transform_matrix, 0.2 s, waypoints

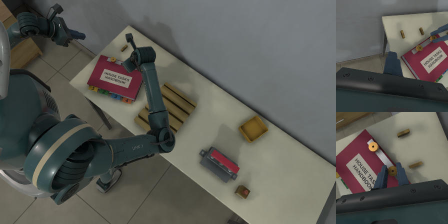R 475 -43 869, 11 50 -86, 98 -20 1, 22. L 432 168 926, 62 -33 -71, -46 -89 1, 0. Base. Camera 98 -436 1755, 31 14 -94, 57 -82 6
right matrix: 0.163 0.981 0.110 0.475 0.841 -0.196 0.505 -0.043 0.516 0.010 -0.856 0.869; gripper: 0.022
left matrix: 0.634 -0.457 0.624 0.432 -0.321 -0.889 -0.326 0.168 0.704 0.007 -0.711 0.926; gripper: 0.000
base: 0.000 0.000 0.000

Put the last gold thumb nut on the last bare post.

right matrix: 0.166 0.981 0.100 0.474 0.845 -0.194 0.498 -0.042 0.508 0.002 -0.861 0.864; gripper: 0.000
left matrix: 0.635 -0.457 0.623 0.432 -0.321 -0.889 -0.326 0.168 0.703 0.007 -0.711 0.926
